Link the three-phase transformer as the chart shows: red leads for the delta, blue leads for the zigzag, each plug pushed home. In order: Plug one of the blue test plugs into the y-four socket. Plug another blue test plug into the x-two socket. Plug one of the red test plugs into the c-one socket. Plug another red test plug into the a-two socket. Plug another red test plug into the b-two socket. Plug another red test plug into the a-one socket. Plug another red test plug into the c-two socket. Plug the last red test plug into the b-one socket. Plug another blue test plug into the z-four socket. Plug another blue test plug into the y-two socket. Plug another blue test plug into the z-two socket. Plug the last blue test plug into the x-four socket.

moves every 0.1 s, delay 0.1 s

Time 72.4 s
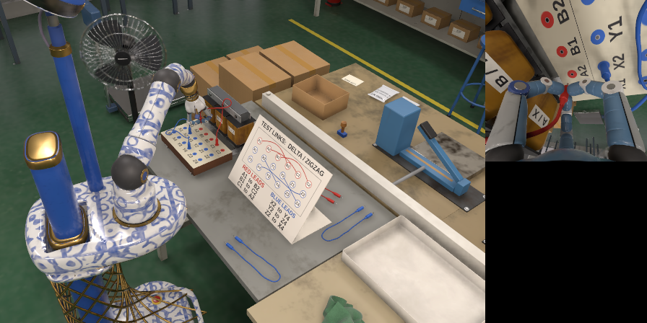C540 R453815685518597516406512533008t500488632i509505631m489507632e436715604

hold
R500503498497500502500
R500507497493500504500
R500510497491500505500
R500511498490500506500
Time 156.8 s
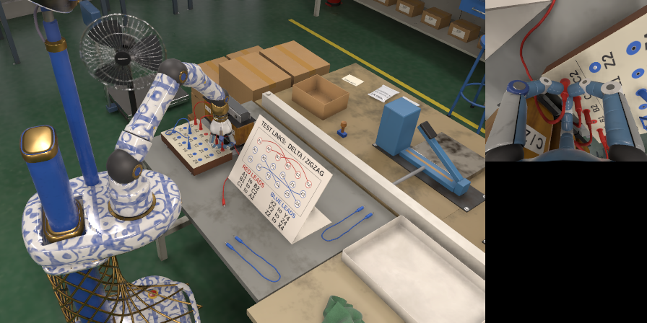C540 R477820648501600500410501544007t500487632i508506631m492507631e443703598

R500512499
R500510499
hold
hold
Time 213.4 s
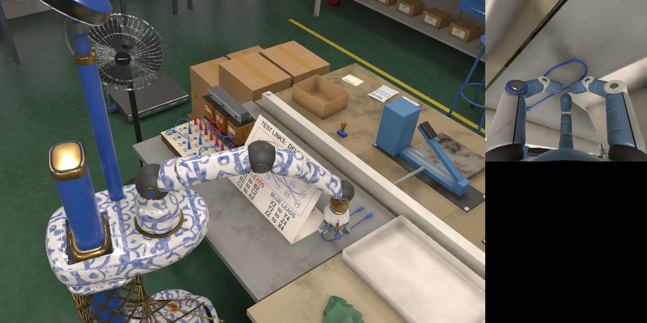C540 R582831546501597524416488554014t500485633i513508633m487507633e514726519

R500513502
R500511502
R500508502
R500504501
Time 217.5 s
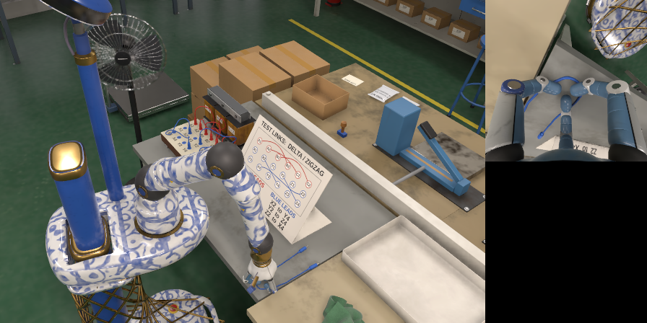C540 R519839492506599512440494580016t500483629i512509629m486508632e489699485

hold
hold
R500500500
hold
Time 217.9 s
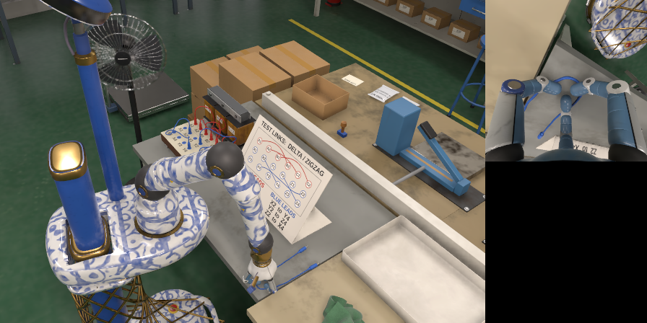C540 R519838492506599512440494580017t500483630i513509630m486508632e489699485

R500496500
R500489500
R501481500500503501500
R503475501500507501500t500496501i504502501m495503500e486483507
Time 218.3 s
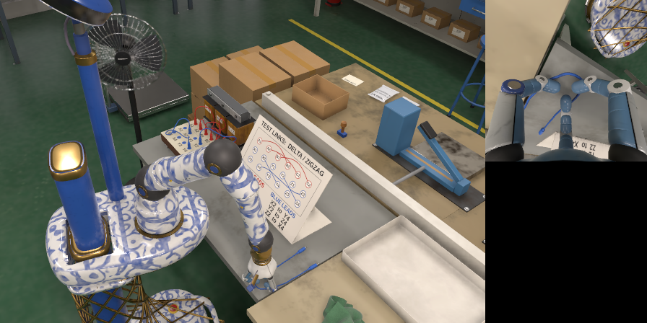C540 R519834492506599512441493581019t500482632i516509632m485508632e486695486

R508474503501515502500e488483512
R512476504501525503500
R519482507501536505500
R523487509501545505500
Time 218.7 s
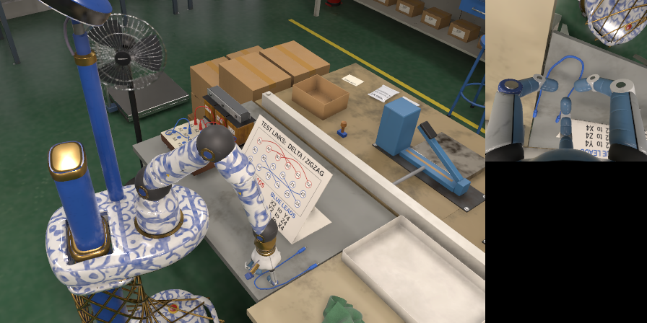C540 R523824494505599511472491596028t500478633i519511633m481511632e484689494

R524491510501550505500
R524493509501551505500
R525495509501551505500
R525496509501552505500
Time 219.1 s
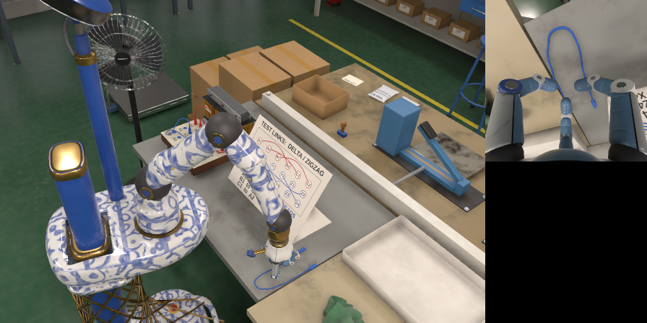C540 R532822497504599509534490593028t500478633i519511633m481511632e488689503

R524497510500552504500
R524498510500552503500
R525500510499552503500
R525501509499552503500e514516535
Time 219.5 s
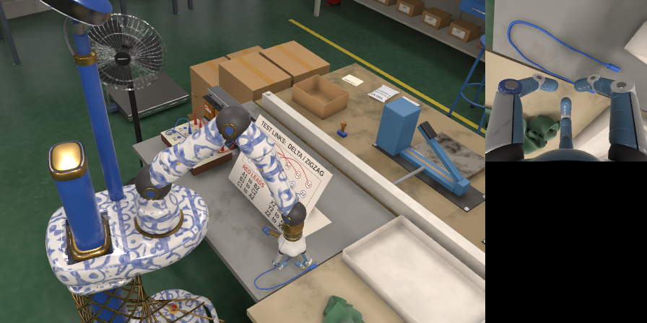C540 R543821501503600506593495536028t500478633i519511633m481511632e495694520

R524501510499551502500e513518534
R524502510500551502500e512520531
R524504509499552501500
R524506509499551501500
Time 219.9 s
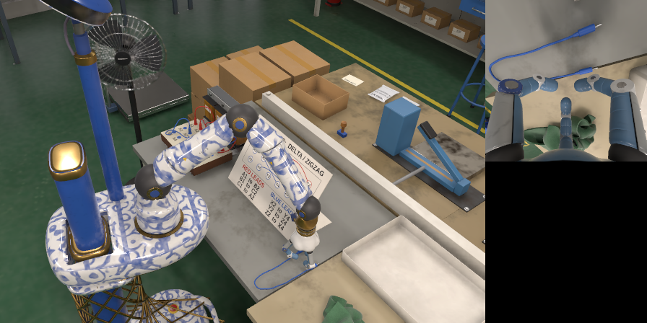C540 R552821504502600503596499472028t500478633i519511633m481511632e500700530

R521510509499546500500
R518514507499538500500
R513517505499526500500
R508517503499516500500
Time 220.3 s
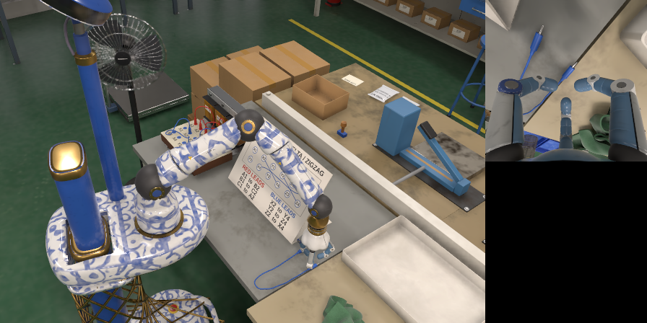C540 R560826507500600500563500422028t500478633i519511633m481511632e505711539

R503514501500508499500
R500510500
hold
R500502500
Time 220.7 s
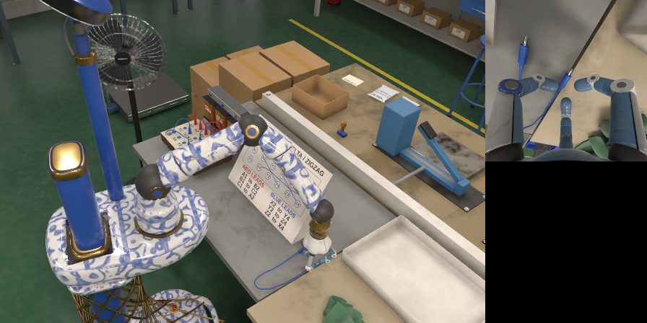C540 R561832508500600500554500416028t500478633i519511633m481511632e508717540

hold
R500500500
hold
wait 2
R500503500500499501500
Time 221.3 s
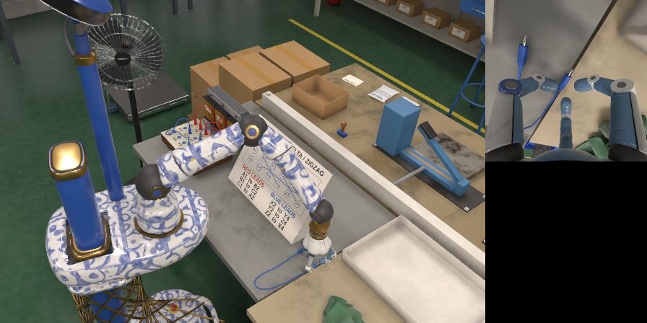C540 R562832508501600500554499416028t500478633i519511633m481511632e508717540

R501506500500498501500
R502510500500498500500
R501513499500498500500
R500512499
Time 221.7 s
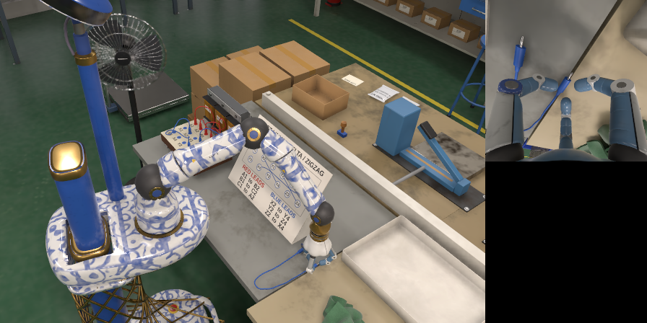C540 R562835508500600500556500417028t500478633i519511633m481511632e509719539

R500508500
hold
R500501500
Rt500504500i498499500m502499500
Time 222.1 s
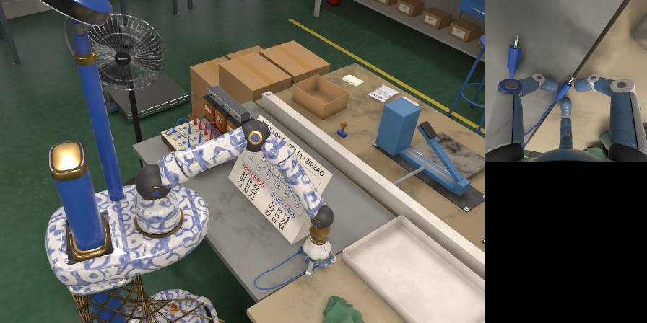C540 R562838508500600500557500418028t500478633i519511633m481511632e510721539

Rt500506500i493496500m507496500
Ri491495500m509495500
Rt500504500i496497500m504498500
Rt500504500i496498500m504498500
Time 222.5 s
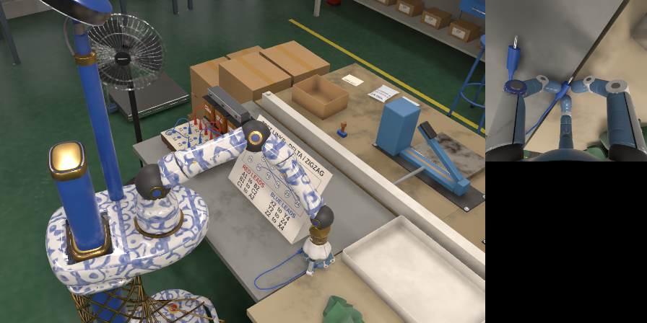C540 R562838508500600500557500418016t500483633i513508633m487508633e510721539

Rt500500499i498499499m501499499
Rt500502497i495497496m504497497
Rt500503497i494496495m505496496
Rm505497496
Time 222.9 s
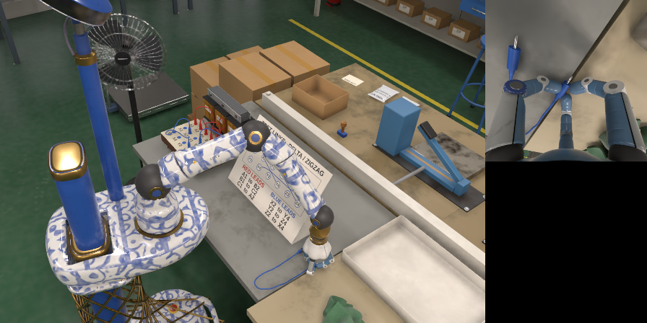C540 R562838508500600500557500418011t500484632i510507631m489507632e510721539

Rt500504498i496496497m505497497
Rt500505498
Ri497496498m503496498
hold
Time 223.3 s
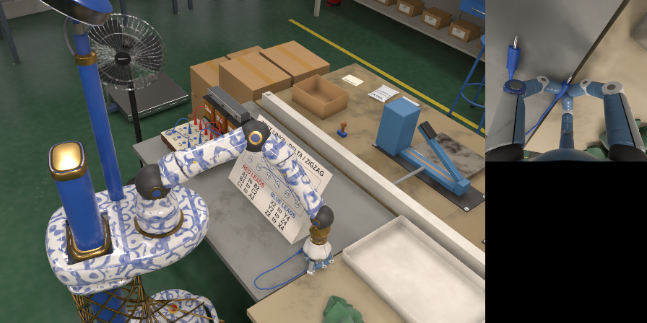C540 R562838508500600500557500418009t500484632i508507631m492507630e510721539

hold
R500499500
R500497500
R499493500
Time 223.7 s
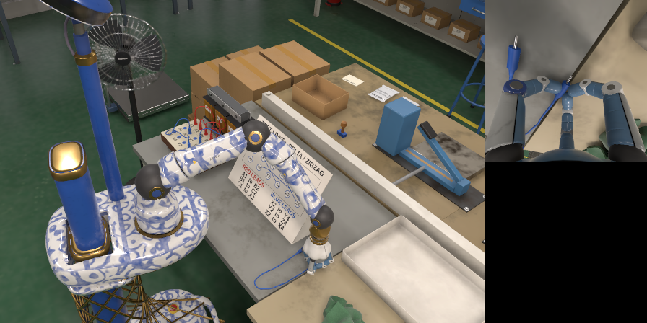C540 R562838508500600500557500418008t500484633i508507631m492507631e510721539

R497488500500499500500
R494481499500496500500
R490474498500493500500
R484468498500488499500e484470502
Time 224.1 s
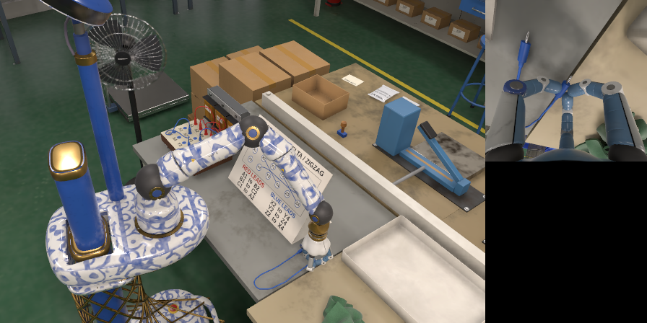C540 R560830508500600500561500421008t500484633i508507631m492507631e507714539

R476465499499483498500
R468465502498477496500
R460467505498472495500
R455470509497467493500
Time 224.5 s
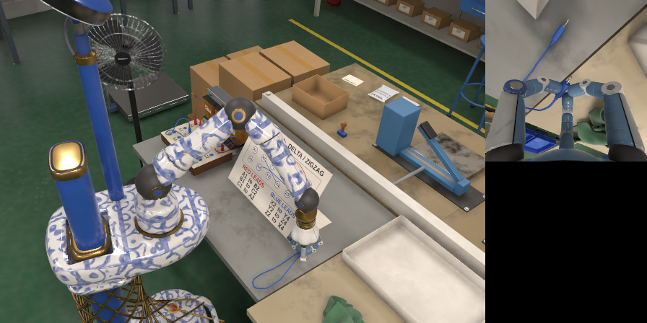C540 R548816508507600499582493444008t500484633i508507631m492507631e494695538

R452473511495464492500
R451474517494462494500
R453476524493461496500
R457479534493459499500
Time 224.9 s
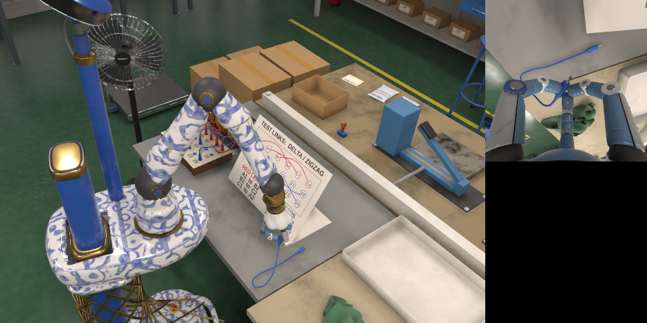C540 R531806514518598498598482487008t500484633i507507631m493507631e477680533

R461483541492458502500
R463486545492457504500
R463489547492456504500
R463492548493456504500
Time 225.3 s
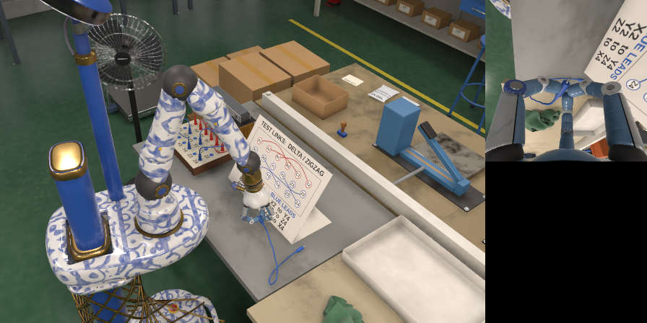C540 R513799533518598499583486554008t500483633i507507631m493507631e454670532

R463495548493456504500
R464497548494456504500
R463498548494456504500
R462500548495456504500
